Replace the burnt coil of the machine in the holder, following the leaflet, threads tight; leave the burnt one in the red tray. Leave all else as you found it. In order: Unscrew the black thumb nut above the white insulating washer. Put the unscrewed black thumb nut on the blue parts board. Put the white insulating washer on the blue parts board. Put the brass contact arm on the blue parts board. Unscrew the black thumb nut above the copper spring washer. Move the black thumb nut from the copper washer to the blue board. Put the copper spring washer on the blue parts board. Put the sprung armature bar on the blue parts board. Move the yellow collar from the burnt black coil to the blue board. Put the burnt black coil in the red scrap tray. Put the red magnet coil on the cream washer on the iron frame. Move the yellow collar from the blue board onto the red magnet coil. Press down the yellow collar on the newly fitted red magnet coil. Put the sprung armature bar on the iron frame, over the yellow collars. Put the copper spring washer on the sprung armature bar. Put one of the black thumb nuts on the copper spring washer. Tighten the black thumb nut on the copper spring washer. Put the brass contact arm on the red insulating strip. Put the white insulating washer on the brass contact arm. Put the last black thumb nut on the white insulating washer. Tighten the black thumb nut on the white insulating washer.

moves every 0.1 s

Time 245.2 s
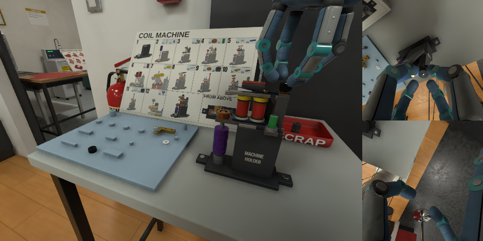C525 R587497278500600500575500434030t500479611i594500611m500522611r407500611e626440217 L537511307495600508600505499022t500518623i518500623m500482623r482500623e468461312 E522524

L500498499502447496500e501500500
L499499500502448497500
L499499499502447497500
L500498499503447497500
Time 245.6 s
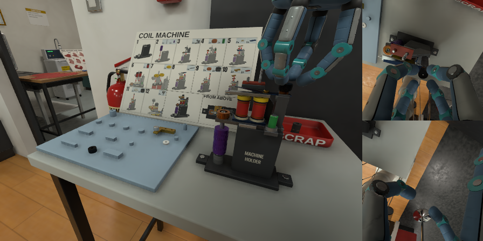C525 R587497278500600500575500434030t500479611i594500611m500522611r407500611e626440217 L537511307496600507577499563022t500518623i518500623m500482623r482500623e468461312 E522524

L500499499503447497500
L500499499503447496500
L499498499502447496500
L499498499502447497500
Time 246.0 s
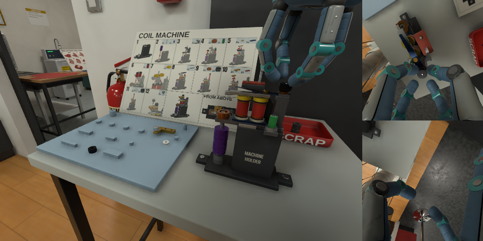C525 R587497278500600500575500434030t500479611i594500611m500522611r407500611e626440217 L537511307496600507498493600022t500518623i518500623m500482623r482500623e468459311 E522524

L500499499502447497500
L500499499503448496500
L499499499503447496500
L499501499502447497500
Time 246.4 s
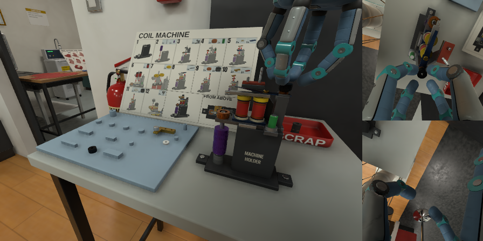C525 R587497278500600500575500434030t500479611i594500611m500522611r407500611e626440217 L537511307496600508435491575022t500518623i518500623m500482623r482500623e468456311 E522524

L500504499501460498500
L500506499501483499500
L500505499500496499500
hold
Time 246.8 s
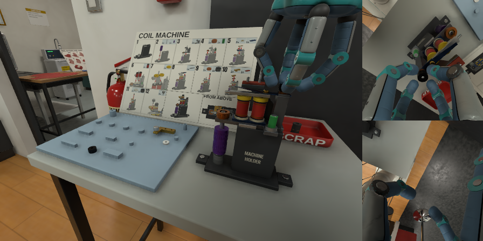C525 R587497278500600500575500434030t500479611i594500611m500522611r407500611e626440217 L537514307496600507408493538022t500518623i518500623m500482623r482500623e468457311 E522524

hold
Lt500499500i499500500m500501500r501500500
L499499499500501500500t500495500i495500500m500506500r505500500
L499499499500502500500
